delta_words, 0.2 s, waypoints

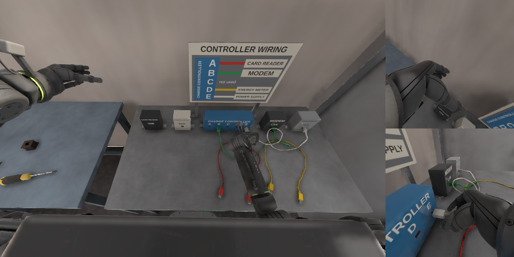R 294 621 404, 1 72 70, 100 1 -3, 16, tips 13 19 105, 13 59 105, 5 36 62, -8 34 55, -18 33 50. L -286 232 348, 65 45 61, 72 -11 -68, 81, tips 13 10 103, 18 -89 104, 3 -89 105, -11 -90 102, -24 -88 86. Base. Camera 663, 0 82 57, 100 0 0

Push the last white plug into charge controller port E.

R down 1 near 1 ccw 1 close 1t500500500i500500500m500500500r500500500l500500500 L right 0 B500500500
